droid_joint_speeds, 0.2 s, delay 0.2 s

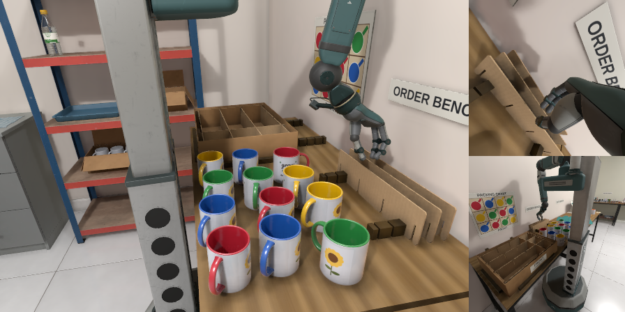R joints 23 80 112 -52 -28, 452 -170 133, -1 -31 -95, 100 -1 0, 18, tips 15 30 124, 22 63 125, 5 63 125. Torso joints 963. Base. Camera -16 -747 442, 18 90 -41, 98 -21 -5

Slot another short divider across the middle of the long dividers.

[0.03, 0.00, -0.04, 0.04, -0.02, 0.82, 0.000, 0.000, 0.000, 0.000, 0.000, 0.000, 0.000, 0.000, 0.000, 0.000, 0.000, 0.000, 0.00]
